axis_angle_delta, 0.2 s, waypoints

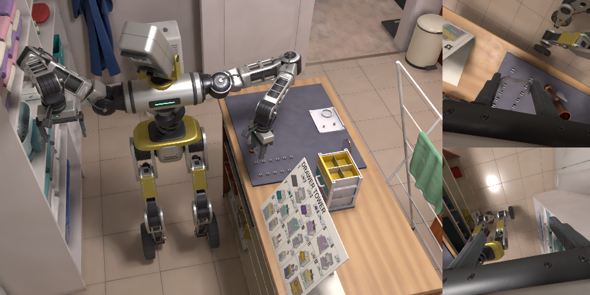R 322 -336 458, 0 0 -100, 0 -100 0, 110. L 262 330 174, 3 -10 -99, -97 -26 0, 54. Base. Camera 1485 -52 1547, -67 13 -73, 20 98 -1

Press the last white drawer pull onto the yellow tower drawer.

right position: 0.0 0.0 0.0
left position: -0.8 0.6 2.2; rotation: 0.57 -0.82 -0.01 0.1; gripper: 4.4
base: 0.0 0.0 0.0
